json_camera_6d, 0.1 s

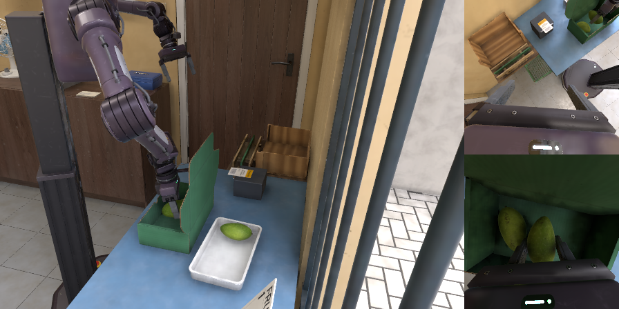R -181 183 1169, 17 87 46, 6 46 -89, 53. L -218 -340 1504, 35 93 12, -81 36 -46, 110. Base. Camera 767, 4 -89 -46
{"right": {"position": [-0.181, 0.183, 1.169], "rotation": [0.983, -0.179, -0.032, 0.055, 0.461, -0.886], "gripper": 0.053}, "left": {"position": [-0.218, -0.340, 1.504], "rotation": [0.469, -0.067, -0.880, -0.811, 0.362, -0.460], "gripper": 0.110}, "base": [0.000, 0.000, 0.000]}

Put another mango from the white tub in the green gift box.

{"right": {"position": [-0.179, 0.202, 1.178], "rotation": [0.983, -0.180, -0.032, 0.056, 0.464, -0.884], "gripper": 0.051}, "left": {"position": [-0.218, -0.340, 1.504], "rotation": [0.469, -0.067, -0.880, -0.811, 0.362, -0.460], "gripper": 0.110}, "base": [0.000, 0.000, 0.000]}
